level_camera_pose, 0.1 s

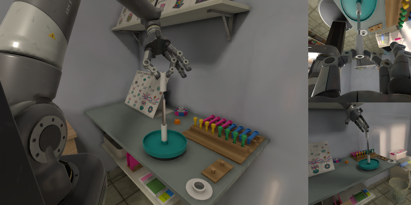R 29 97 632, 14 82 -55, 98 -5 18, 17, tips 0 -21 175, 30 95 176, 0 19 177, -30 95 176. Base. Camera 444, -1 33 94, 100 4 0
R507524408514582445598495518017t500500500i500500500m500500500r500500500 B500500500

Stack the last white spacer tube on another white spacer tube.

R507526408515582445598495518002t500525488m500463480
